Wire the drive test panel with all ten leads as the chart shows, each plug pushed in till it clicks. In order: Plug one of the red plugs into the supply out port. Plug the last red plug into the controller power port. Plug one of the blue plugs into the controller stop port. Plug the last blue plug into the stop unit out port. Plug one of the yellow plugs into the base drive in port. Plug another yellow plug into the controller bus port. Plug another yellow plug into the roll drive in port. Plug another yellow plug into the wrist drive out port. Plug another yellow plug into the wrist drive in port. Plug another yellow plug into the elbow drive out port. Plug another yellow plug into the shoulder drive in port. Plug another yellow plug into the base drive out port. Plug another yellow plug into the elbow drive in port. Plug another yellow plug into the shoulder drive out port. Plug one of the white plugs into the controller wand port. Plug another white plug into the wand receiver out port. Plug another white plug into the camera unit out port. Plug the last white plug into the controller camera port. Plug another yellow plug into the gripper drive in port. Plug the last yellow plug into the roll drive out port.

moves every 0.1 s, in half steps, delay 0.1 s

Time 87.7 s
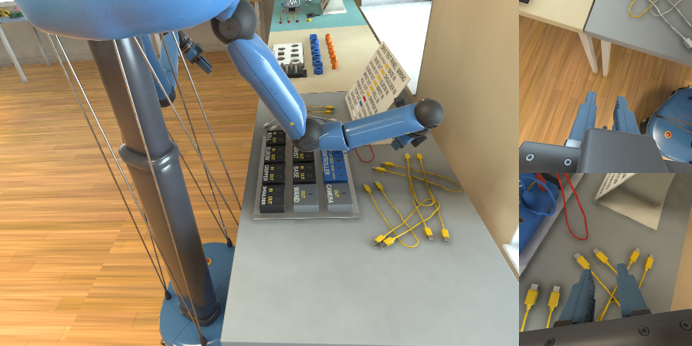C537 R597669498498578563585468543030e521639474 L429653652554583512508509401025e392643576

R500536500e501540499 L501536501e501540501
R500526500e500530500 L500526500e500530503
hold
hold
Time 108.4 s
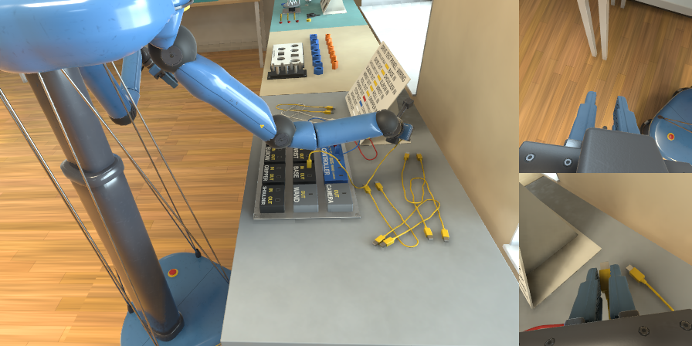C537 R615671523553559561576500435015e505632476 L391660638555583513509510401025e354652562

R562408488499498499500
R552412487494492494500
R541418484489486489500
R515440487481474479500
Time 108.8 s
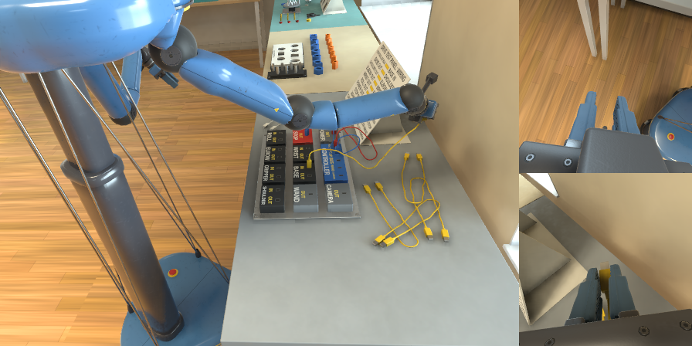C537 R626654520552560562579496438015e514621476 L391660639555583513509510401025e354652562

R490464490474462472500
R469488492470456468500
R456504493469454466500
R450514496471452466500
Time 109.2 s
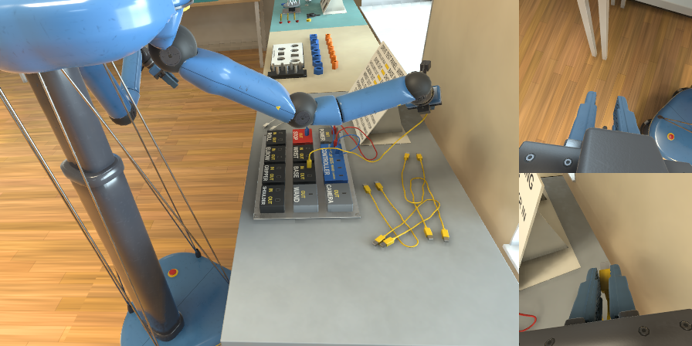C537 R621648518546562563589463472015e515621474 L391660638555583513509510401025e354652562

R450514496473452465500
R449514495473452465500
R448514496473452465500
R449514498473450465500
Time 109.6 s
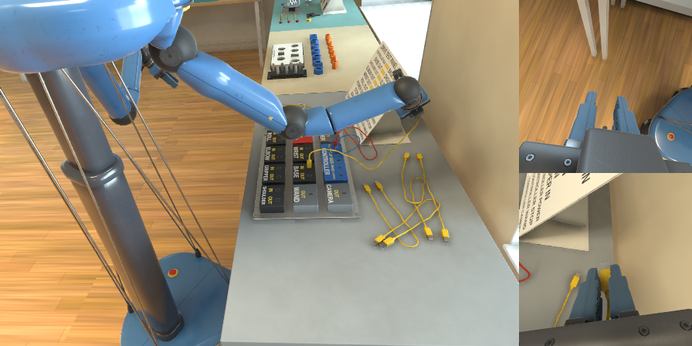C537 R611651517540564565580441509015e510627473 L391660638555583513509510401025e354652562

R449514498474450466500
R449512495477450466500
R449514495476450465500
R450514496477450463500
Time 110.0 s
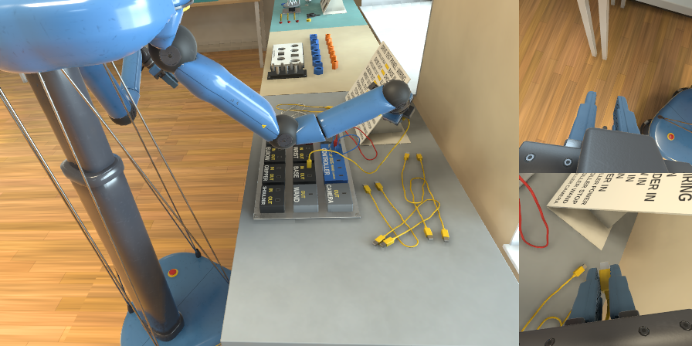C537 R600654516533568566551428548015e504633472 L391660639555583513509510401025e354652562

R449514498478448465500
R449514495480448466500
R450514496480448466500
R450514496481448465500
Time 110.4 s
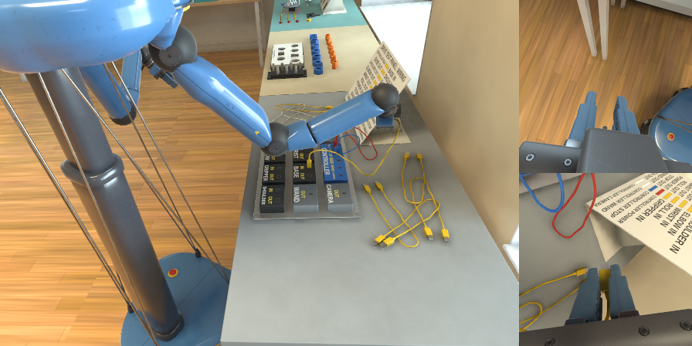C537 R588657515526571566506431572015e498639472 L391660639555583513509510401025e354652562

R450514496481448465500
R449514495483446466500
R449512495484446465500
R450512496485446466500
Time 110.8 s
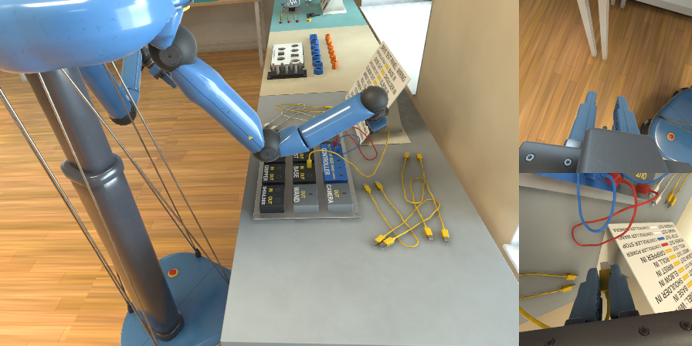C537 R577660514519574565459446574015e492643472 L391660638555583513509510401025e354652562

R449514498485446466500
R449514495485446466500
R449514495487446468500
R450514496488444469500
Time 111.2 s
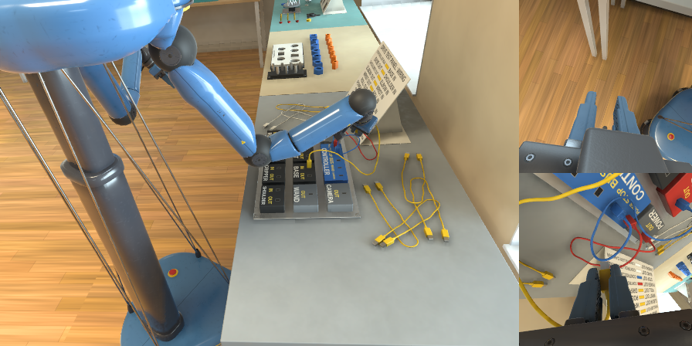C537 R566663513513577562420470553015e485647471 L391660638555583513509510401025e354652562

R450514496490444468500
R455514495490450470500
R460520495493458476500
R475542497496470484500
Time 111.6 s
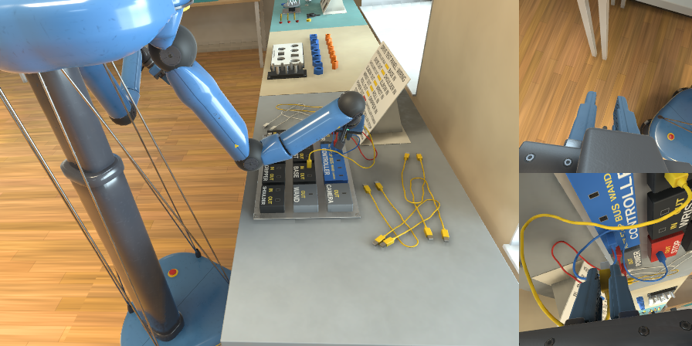C537 R555667513506580560402494518015e479650471 L391660638555583513509510401025e354652562

R486562500497484492500
R494556500499494496500
R499538499
R501518499
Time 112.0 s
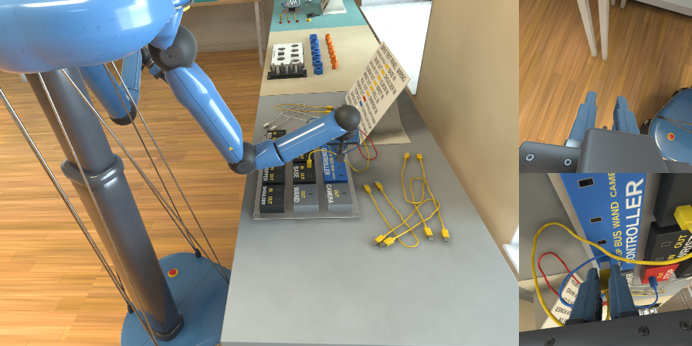C537 R552678513504581559400500507015e473652471 L391660638555583513509510401025e354652562

hold
hold
R497514500
R497526500
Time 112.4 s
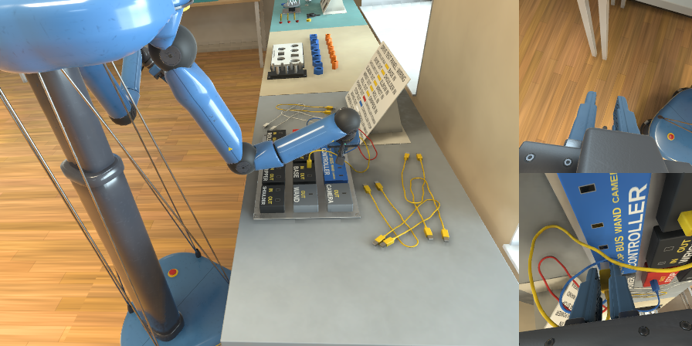C537 R553680513505581559400501507015e473653471 L391660638555583513509510401025e354652562

R500526500
R500522500
R500520500
R500518500
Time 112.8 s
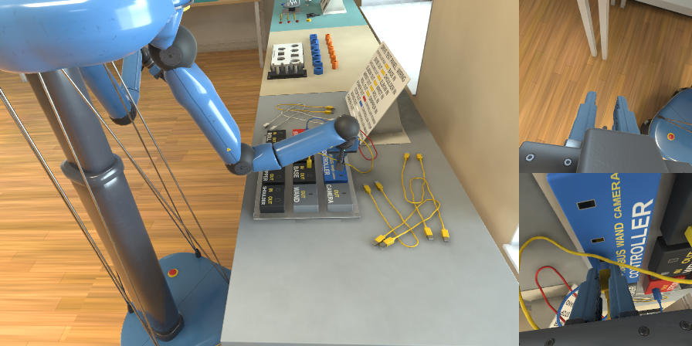C537 R552686513504581559400500507015e472653471 L391660638555583513509510401025e354652562

R500512500
R499508499
hold
hold
R500514500499500504500
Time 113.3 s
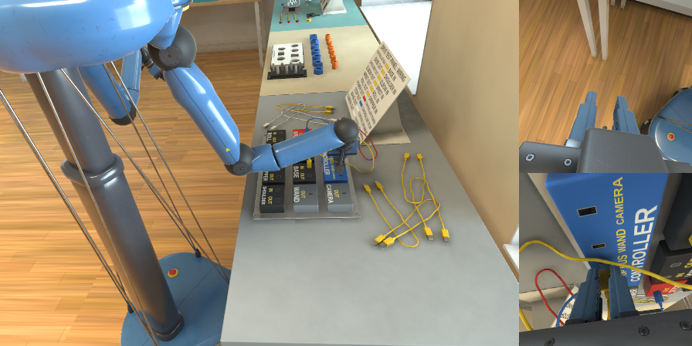C537 R552687513505580559400501507015e471653471 L391660638555583513509510401025e354652562

R500520500
R499520499497500503500
R500524500496500504500
R500524500
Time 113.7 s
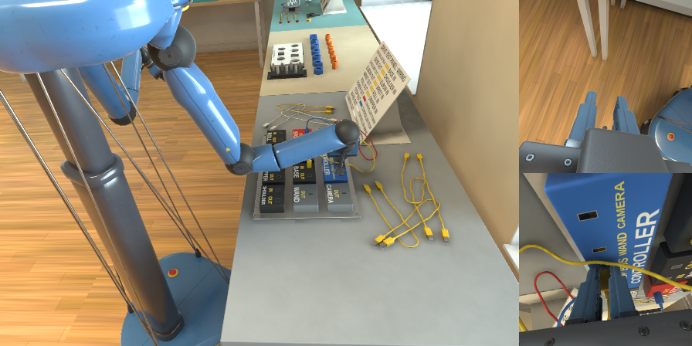C537 R552689513504580560400500507015e472653471 L391660638555583513509510401025e354652562

hold
hold
R500508500
R499498499497500503510
R499496499497500503507
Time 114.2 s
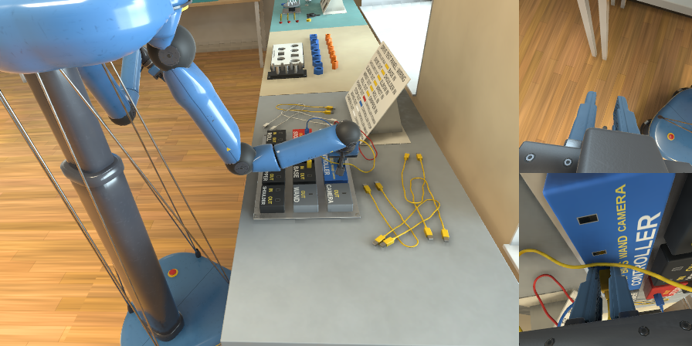C537 R552690513503580559400499507015e472653471 L391660638555583513509510401025e354652562

hold
hold
R497498500
hold
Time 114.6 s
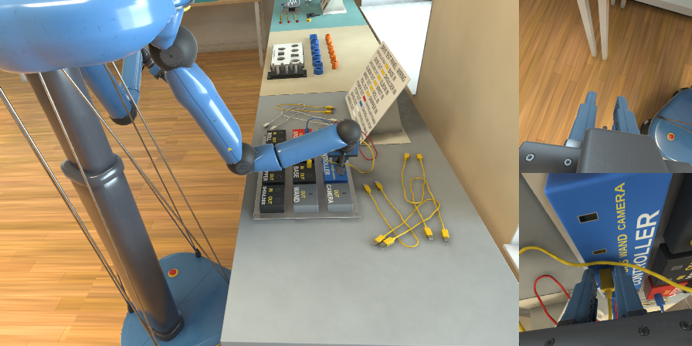C537 R552689512502581558400498507024e472653471 L391660638555583513509510401025e354652562

hold
hold
hold
hold
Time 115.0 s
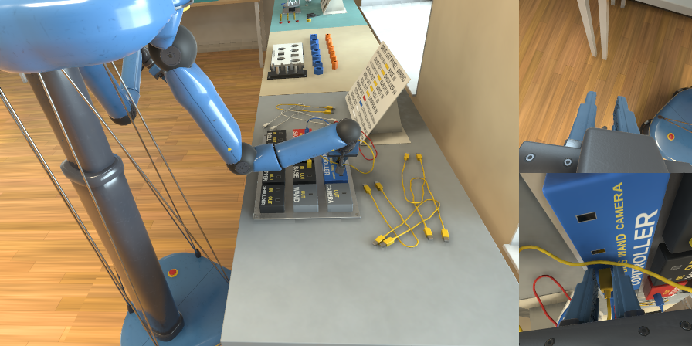C537 R552689513502581558400497507022e472653471 L391660639555583513509510401025e354652562

R500484492500500500503 L503500500499496499505
R501466482 L508500500494492497500
R501444473 L523498500484480493500
R498426470 L537498500474468489500
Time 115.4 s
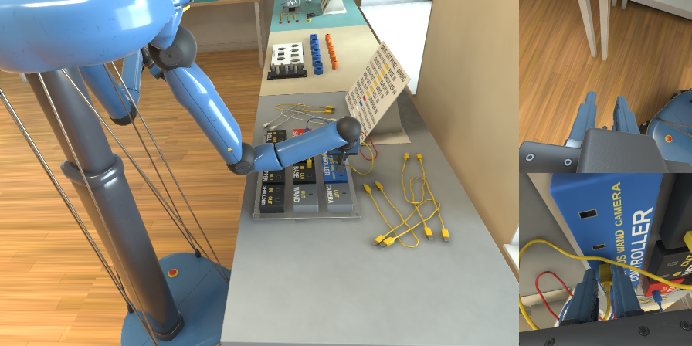C537 R552685511502581558400498507024e473653471 L392660639555582513512508401025e354652562

R498428482500504503500 L545498499466458486500
R499440496500512508500 L551498499462452485500
R496460504500528517500 L554498499460452483500
R496476507499542524500 L554498502459452485500
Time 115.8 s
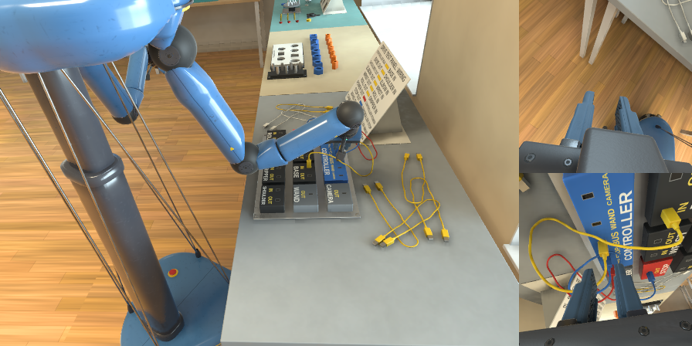C537 R552670507503581558401495512025e476652470 L402660638559580511541481411030e357651563

R496482507499550530500 L554498502456450485500
R493482507502556533500 L555498501456452485500
R493482507503558534500 L554498499455454486500
R493482507503558534500 L552498498453452485500
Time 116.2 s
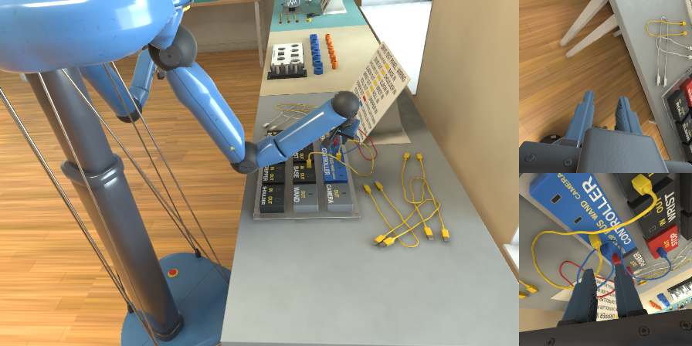C537 R551666508507582556415475547025e475652470 L414659639564576508565450443030e360650565

R494482509503560534500 L554498499452452486500
R494482509505560532500 L552498501450454488500
R493480507507560532500 L554498502450456488500
R493480507507558532500 L554498499450456488500
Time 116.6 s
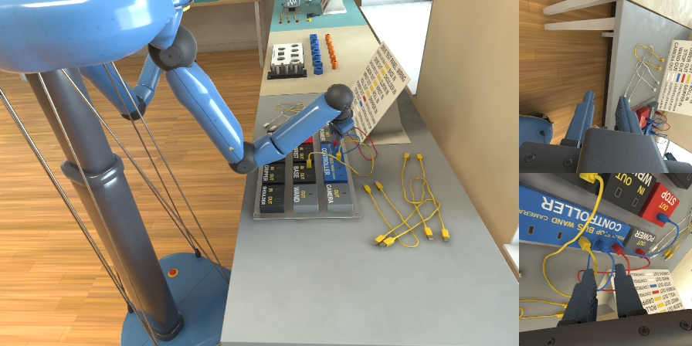C537 R549661510512583555459454579025e473653471 L427659639570571504571430497030e365649567

R493482507507558532500 L554496499449456489500
R494482509507560532500 L552498501448456491500
R494482509510560532500 L552498501446456492500
R493480507512560531500 L554498499446458492500
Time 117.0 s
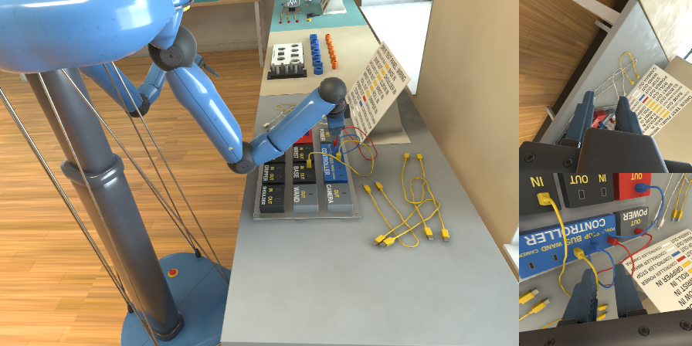C537 R548658512515583554504445584025e473653472 L438659639574567501561433542030e368647569

R493482507512560531500 L554498499446458492500
R493482507512560531500 L552498501445458494500
R494480509514560531500 L552496501445460494500
R494480509514560531500 L552498501443462495500
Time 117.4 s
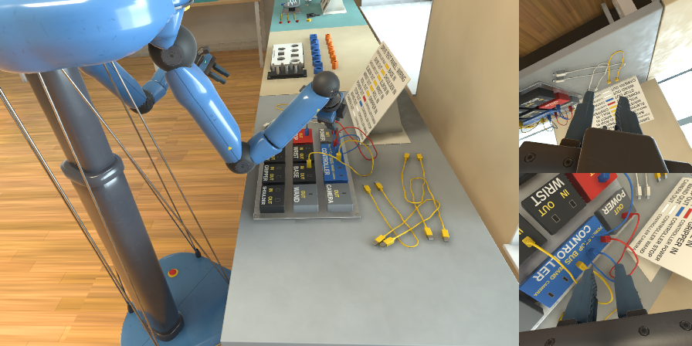C537 R546653514521582552558446561025e471653473 L452658639578563497534462586030e373644572

R493480507514558531500 L548498499448464496500
R493482507517558531500 L540498500456470496500
R493482507517560531500 L525498500472480497500
R493480507517560531500 L511498500486490500500
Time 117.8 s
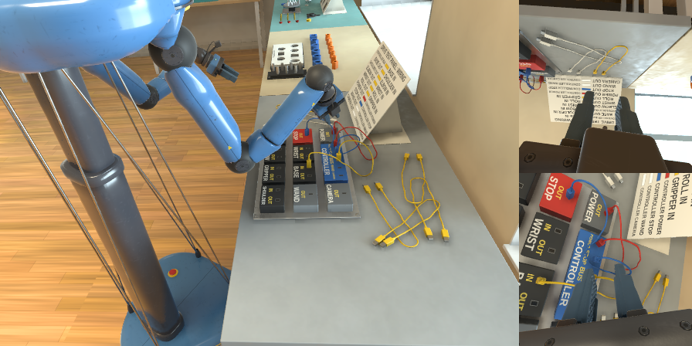C537 R545649515525582552586457526025e471653474 L461658639580559494512494599030e377642574

R494480509520558531500 L503498500494496500500
R494480509522556529500
R493482507519552527500 L500500500
R494486506516544524500
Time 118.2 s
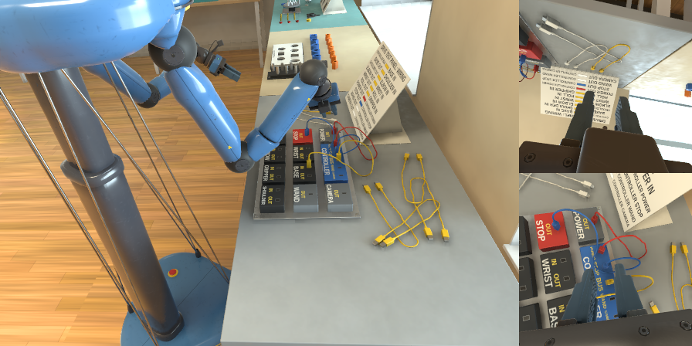C537 R544645517529580552595478479025e471653475 L463658639581559494507501600030e377642574

R497492503511528514500
R499496501506514506500
R499498501501506504500
hold
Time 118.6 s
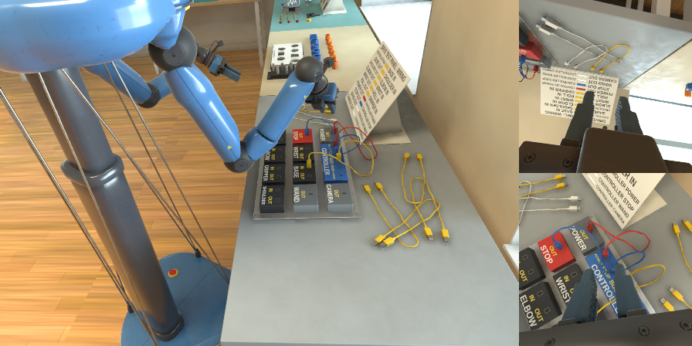C537 R543643518532579552590492456025e470654475 L463658639581559494507500600030e377642574

R500500500500500500500
hold
hold
B501500496
B502499489
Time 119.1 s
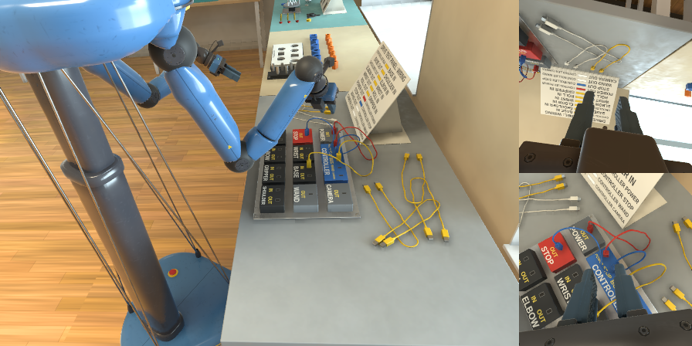C537 R543643518532580552589493455025e470653475 L463658639581559494507500600030e377642574

B503497480
B505496472
B507496465
B508495458
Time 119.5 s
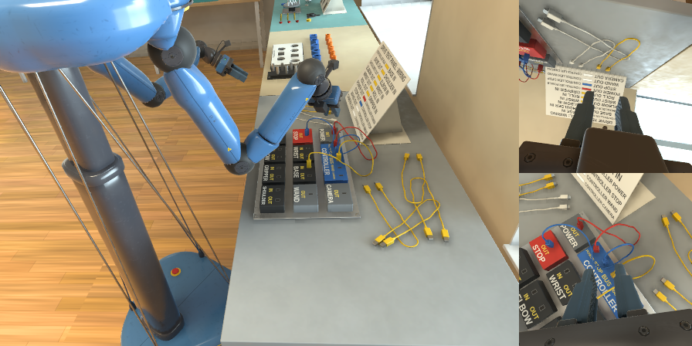C537 R546643510535580550587493450025e471653471 L473658635580559489513500599030e384642575

B508494451
B509493444
R500498497 B511492438
B512491434
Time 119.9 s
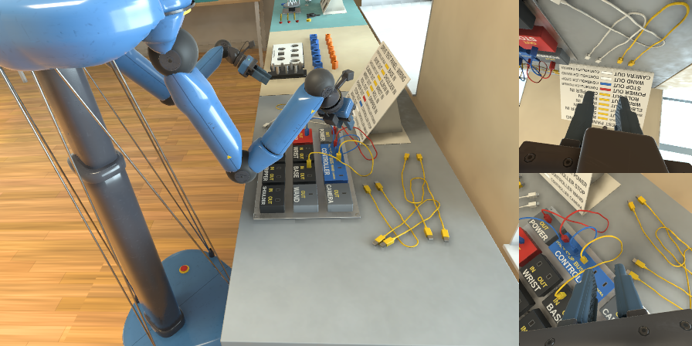C537 R553643487542580544578493438025e473653460 L499658621578559477528500596030e403642576

B512491430
B513491426
B514490423
B514490421
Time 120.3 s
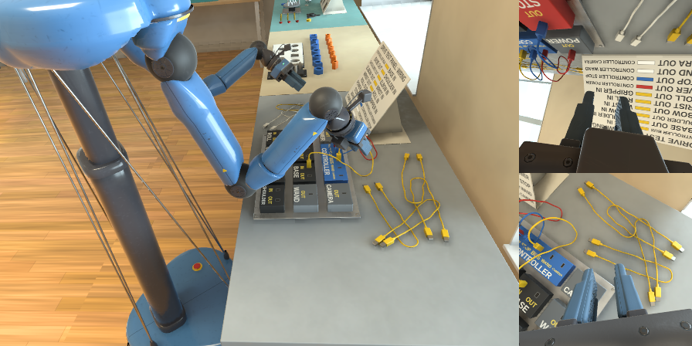C537 R557643452550580534563493423025e473653443 L534658595571559461548500588030e429642572

B514490420
B514489419
B514489419
B513490421
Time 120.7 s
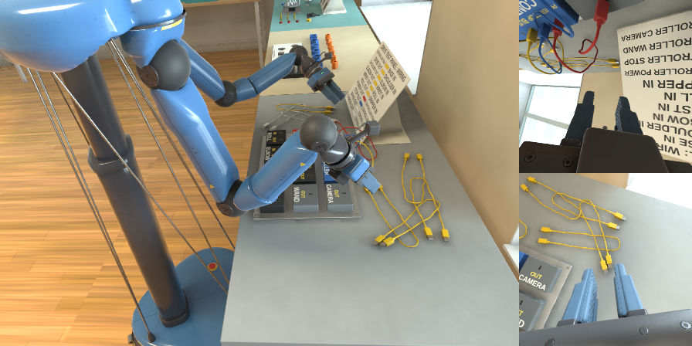C537 R552643413557580520542493409025e468653425 L565658558559559445568500573030e458642561

B513490424
B513490427
B512491430
B511492434
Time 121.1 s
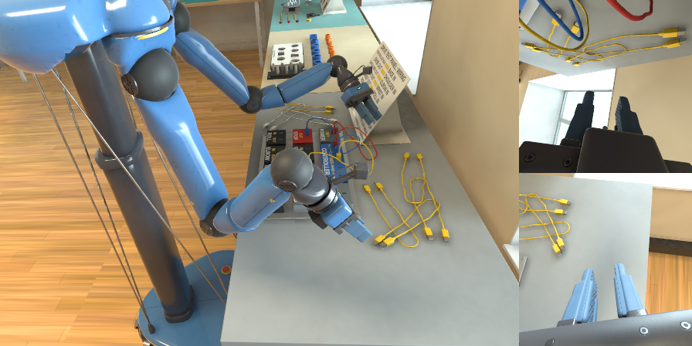C537 R538643378560580506519493402025e459653409 L585658515544559432584500555030e482642543

B511493440
B510493446
B508494452
B507495459
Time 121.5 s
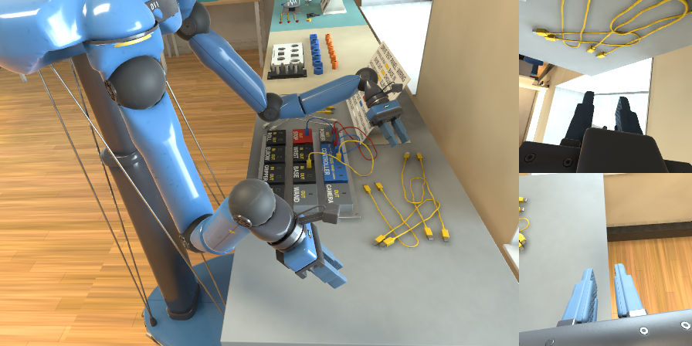C537 R521643352560580495500493400025e450653398 L593658479531559425592500538030e497642526

B506496467
B505497474
B503498482
B502499490
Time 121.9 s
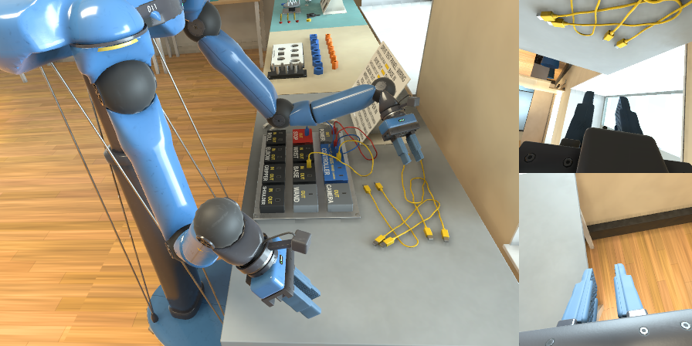C537 R509643340559580488490493401025e444653393 L594658457523559422596500528030e504642515

hold
hold
hold
hold
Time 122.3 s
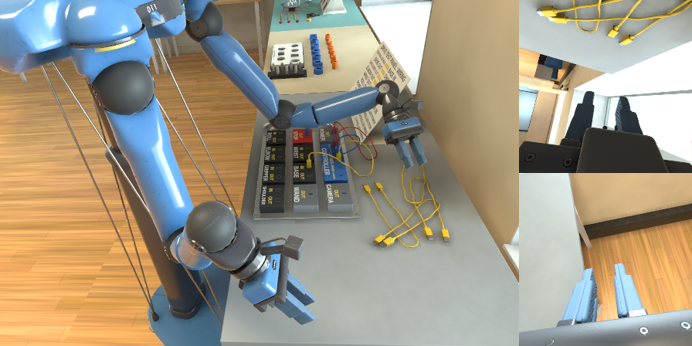C537 R508643338559580487488493401025e443653392 L594658454521559422596500526030e505642513

hold
hold
R500508500e500508500 L500508500e500508500
R500522500e500524500 L500522500e500524500
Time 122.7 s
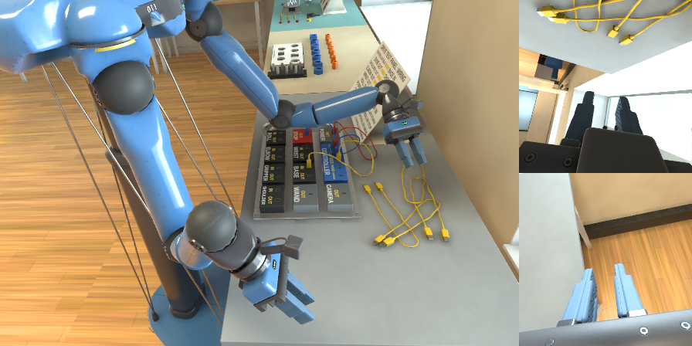C537 R508643338559580487488493401025e443653392 L594658454521559422596500526030e505642513

R499538501e499538501 L500538500e500538500
R500548500e496544504 L500548500e499542501
R500548500e497542506 L500548500e497542500
R500544500e499540501 L500542500e500540500
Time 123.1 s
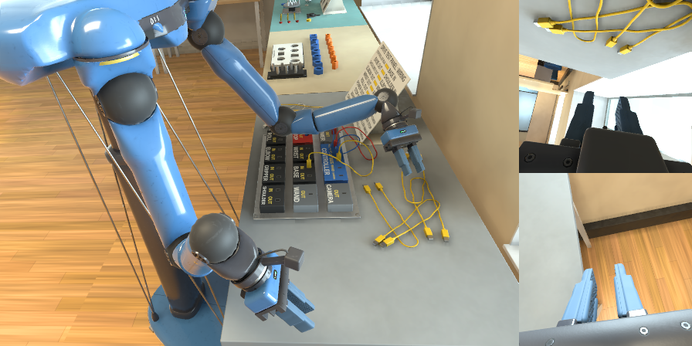C537 R508651338559579487488493401025e442661393 L594666454521559422596500526030e505649513

R500540500e500540500 L499540501e500540500
R499538501e500540500 L499538501e500540500
R499532501e501538496 L500532500e500540500
R500518500e506528491 L500518500e503530500
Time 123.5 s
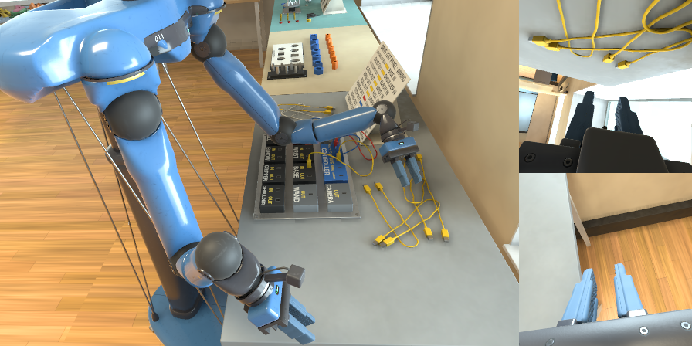C537 R507661338559580487488493401025e442672393 L594677454521559422596500526030e505660513

hold
hold
hold
hold
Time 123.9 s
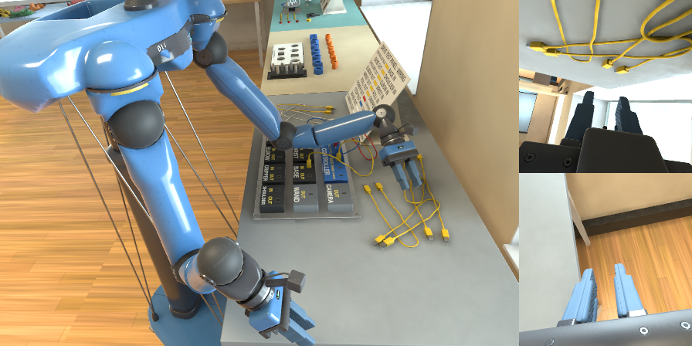C537 R508663338559580487488493401025e443673392 L595678454521559422596500526030e505662513

L501502499
L504510490
L507522479
L512544459
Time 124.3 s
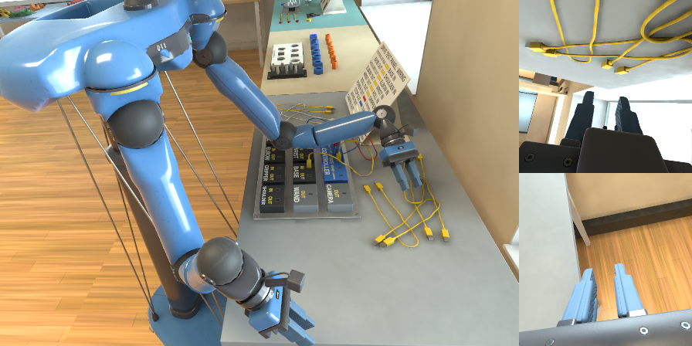C537 R508663338559580487488493401025e443673392 L595679453521559422596500526030e506661513

L518560445
L515550453500498500500
L510530470
L504514487
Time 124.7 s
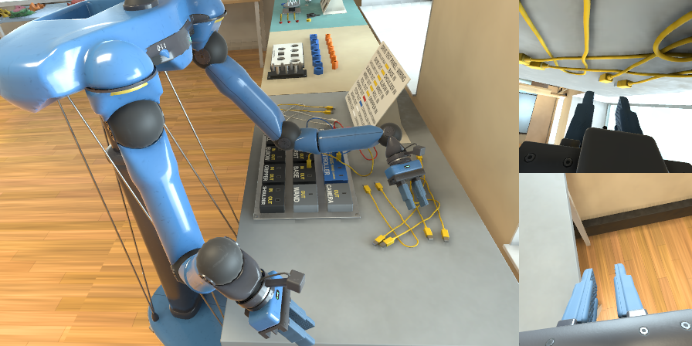C537 R508663338559580487488493401025e443673392 L598690443521559422596501527030e508658508

hold
hold
hold
hold
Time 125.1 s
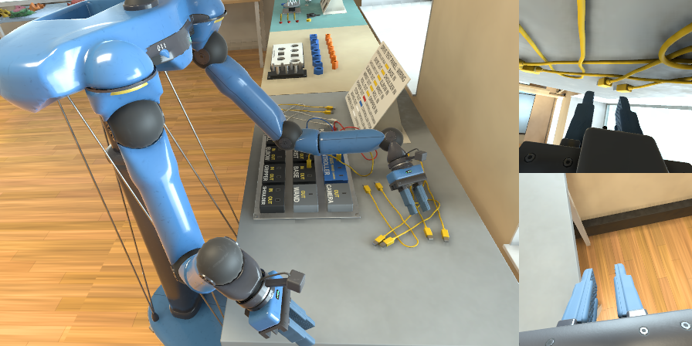C537 R508663338559580487488493401025e443673392 L598692442522559422596500527030e508658508

hold
hold
L501500499
hold
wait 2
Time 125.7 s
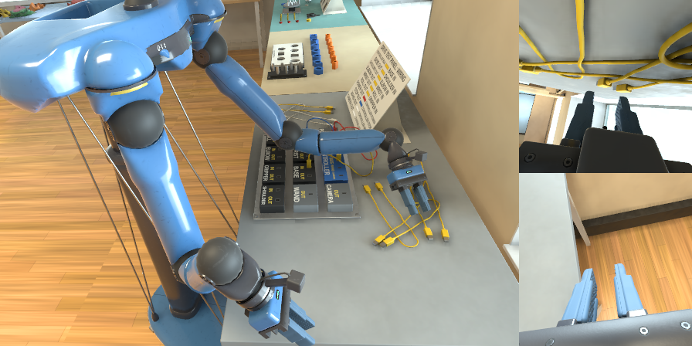C537 R508663338559580487488493401025e443673392 L599692441522559422596500527030e509658507

L499498501500500500540
L499498501500500500540
L500500500500500500540
L500500500500500500540
L500500500500500500536
hold
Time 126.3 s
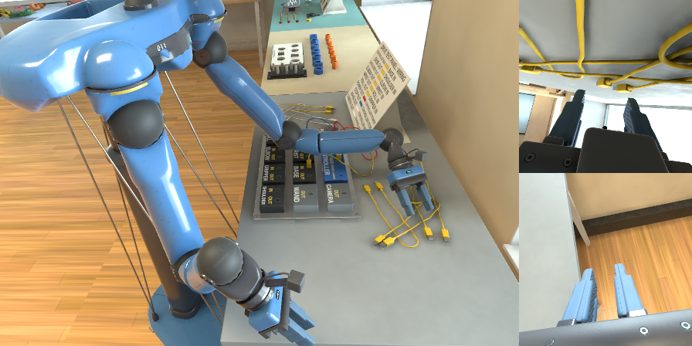C537 R508663338559580487488493401025e443673392 L599692442522559422596500527058e509658507

hold
hold
hold
hold
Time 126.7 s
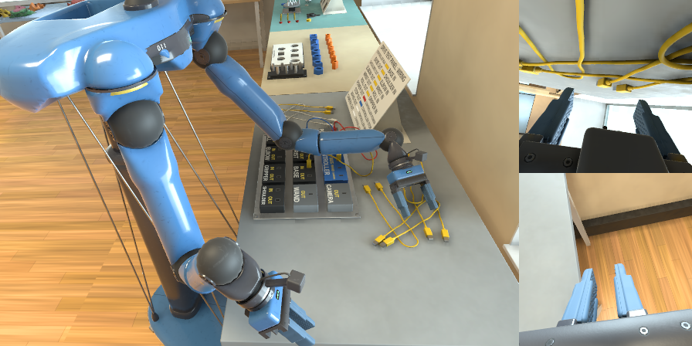C537 R508663338559580487488493401025e443673392 L599692442522559422596500527080e509658507

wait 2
L500498500500500500460
L500498500500500500460
L500500500500500500460
hold
L500498500500500500460
hold
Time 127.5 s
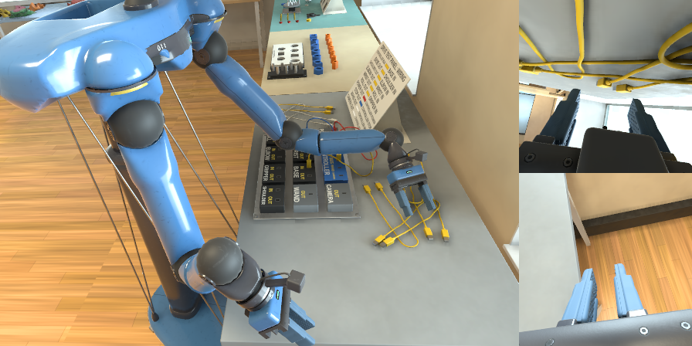C537 R508663338559580487488493401025e443673392 L599692442522559422596500527048e509658507

hold
hold
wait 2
L500502494
L503506483
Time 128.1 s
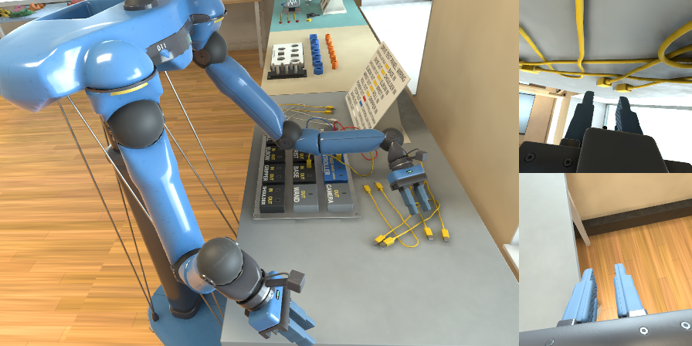C537 R508663338559580487488493401025e443673392 L599692441522559422596500527030e509658507

L508512466499502499500
L512518453500504497500
L511524455501504499500
L508524463500502500500
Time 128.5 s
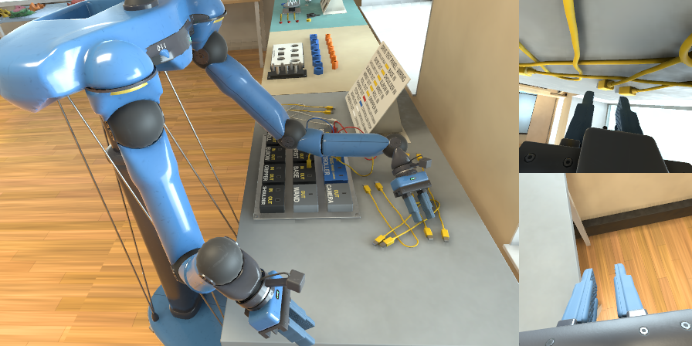C537 R508663338559580487488493401025e443673392 L600694435521559422597500525030e512655504

L505520477
L503516491
hold
hold
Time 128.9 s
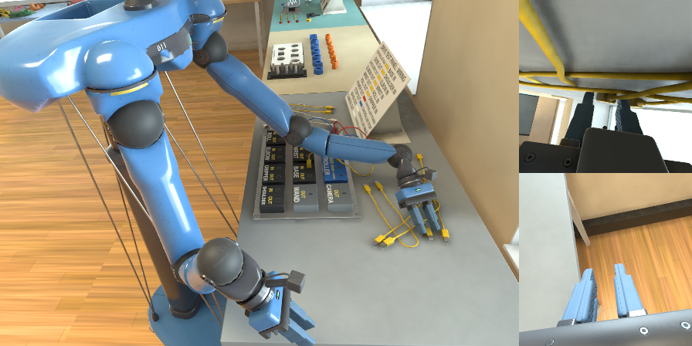C537 R508663338559580487488493401025e443673392 L602699429520559421597500524030e516650501

L500500500500500500470
L500500500
hold
hold
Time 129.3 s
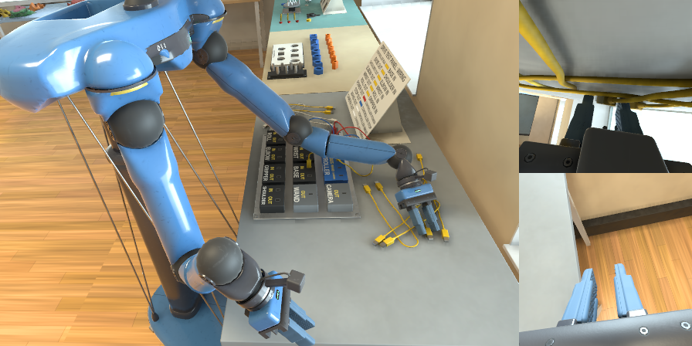C537 R508663338559580487488493401025e443673392 L602700429520559421597500524026e516650501

hold
hold
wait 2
L500490506
L500478511
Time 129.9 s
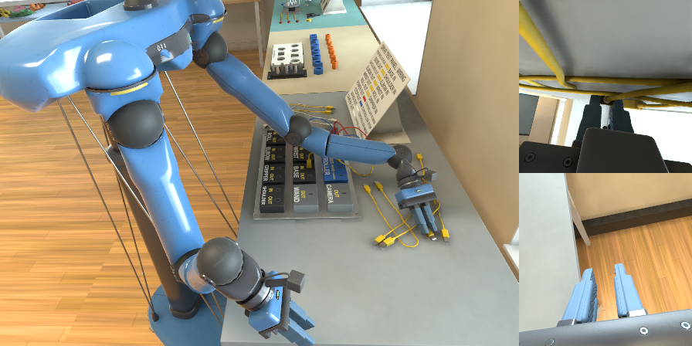C537 R508663338559580487488493401025e443673392 L602700429520559421597500524015e516650501

L499456524501498499500
L499436538503496497500
L492432551506488491500
L485438558508480486500
